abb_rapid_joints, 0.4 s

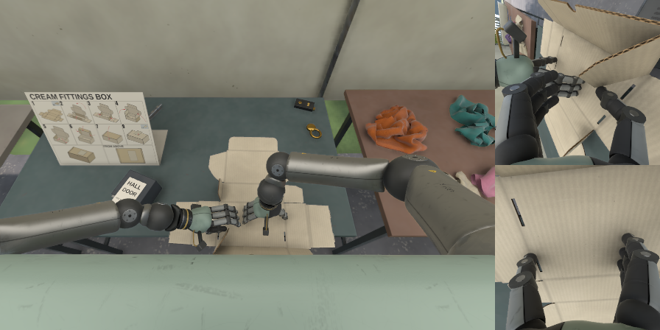R joints 49 23 -93 94 -71 -38 67, 358 -63 817, 0 1 -100, 3 100 1, 126, tips 0 -76 145, 23 74 146, 0 74 146, -23 74 146. L joints 28 57 -84 109 -18 0 39, 316 65 873, 9 -77 -63, -26 59 -76, 59, tips 0 39 146, 23 -38 146, 0 -38 146, -23 -38 146. Torso joints 903. Base. Head 0 60. Camera 117 2 1613, 50 0 -87, 0 -100 0
T_ROB_R: MoveAbsJ [49.5,22.7,-93.2,93.8,-70.9,-37.8,67.4], vmax, fine, tool0;
T_ROB_R: g_MoveTo 126.1;
T_ROB_R: Set_thumb [0.0,-76.1,144.8];
T_ROB_R: Set_index [23.0,74.3,146.4];
T_ROB_R: Set_middle [0.0,74.1,146.2];
T_ROB_R: Set_ring [-23.0,74.3,146.3];
T_ROB_L: MoveAbsJ [27.7,56.5,-84.2,109.4,-17.9,-0.1,39.0], vmax, fine, tool0;
T_ROB_L: g_MoveTo 58.9;
T_ROB_L: Set_thumb [0.0,38.8,145.5];
T_ROB_L: Set_index [23.0,-37.8,146.2];
T_ROB_L: Set_middle [0.0,-37.8,146.2];
T_ROB_L: Set_ring [-23.0,-37.8,146.2];
Set_torso [903.3];
Set_base [0.0,0.0,0.0];
Set_head [0.1,60.0];

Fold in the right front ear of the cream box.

T_ROB_R: MoveAbsJ [48.6,23.7,-93.5,93.0,-67.6,-37.2,63.9], vmax, fine, tool0;
T_ROB_R: g_MoveTo 117.7;
T_ROB_R: Set_thumb [0.0,-56.1,150.8];
T_ROB_R: Set_index [23.0,68.3,149.4];
T_ROB_R: Set_middle [0.0,67.3,148.6];
T_ROB_R: Set_ring [-23.0,69.4,149.3];
T_ROB_L: MoveAbsJ [28.9,60.7,-83.5,109.1,-20.4,3.0,38.0], vmax, fine, tool0;
T_ROB_L: g_MoveTo 63.5;
T_ROB_L: Set_thumb [0.0,42.1,145.0];
T_ROB_L: Set_index [23.0,-40.8,146.2];
T_ROB_L: Set_middle [0.0,-40.8,146.2];
T_ROB_L: Set_ring [-23.0,-40.8,146.2];
Set_torso [902.2];
Set_base [0.1,0.0,0.0];
